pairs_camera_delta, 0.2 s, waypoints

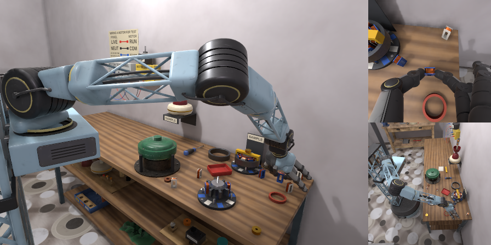R 442 239 1021, 32 66 68, 79 21 -58, 19, tips 0 -22 175, 30 107 170, 0 20 177, -30 106 171. Base. Camera 583, 3 -96 -29

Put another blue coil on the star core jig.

position x=-45 y=-1 z=-28 rotation rx=+0.5 ry=-5.9 rz=-1.1 grip=-15 thumb thumb_x=+0 thumb_y=+20 thumb_z=-8 index index_x=+0 index_y=-6 index_z=+3 middle middle_x=+0 middle_y=-29 middle_z=-13 ring ring_x=+0 ring_y=-7 ring_z=+4 | base forward=+0 left=+0 turn_left=+0.0
